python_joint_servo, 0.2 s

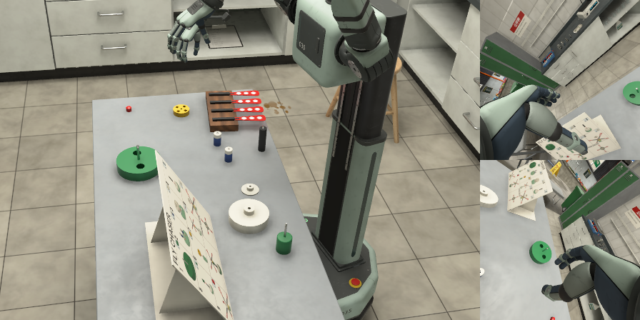R joints 144 -7 -50 136 -63 3 -50, 401 -275 313, 0 0 -100, 90 44 0, 42, tips 13 13 104, 20 67 106, 5 68 105, -9 34 54. L joints 152 8 56 85 63 -27 -14, 531 54 539, 0 0 -100, -100 0 0, 81, tips 13 10 103, 18 -89 104, 3 -89 105, -11 -90 102. Torso joints 814. Base. Camera 1064 1405 1292, -36 -70 -61, -90 43 4
right.servo_j([2.511, -0.126, -0.871, 2.368, -1.097, 0.051, -0.877])
right.gripper.move(0.042)
right.move_thumb(0.013, 0.013, 0.104)
right.move_index(0.020, 0.067, 0.106)
right.move_middle(0.005, 0.068, 0.105)
right.move_ring(-0.009, 0.034, 0.054)
left.servo_j([2.650, 0.143, 0.984, 1.475, 1.091, -0.474, -0.250])
left.gripper.move(0.081)
left.move_thumb(0.013, 0.010, 0.103)
left.move_index(0.018, -0.089, 0.104)
left.move_middle(0.003, -0.089, 0.105)
left.move_ring(-0.011, -0.090, 0.102)
torso.move(0.814)
base.move(0.000, 0.000, 0.000)

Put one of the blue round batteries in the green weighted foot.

right.servo_j([2.368, -0.045, -0.789, 2.390, -1.126, 0.162, -1.104])
right.move_thumb(0.013, 0.011, 0.104)
right.move_index(0.020, 0.068, 0.106)
right.move_middle(0.005, 0.067, 0.105)
right.move_ring(-0.009, 0.033, 0.055)
left.servo_j([2.650, 0.144, 0.985, 1.479, 1.091, -0.472, -0.249])
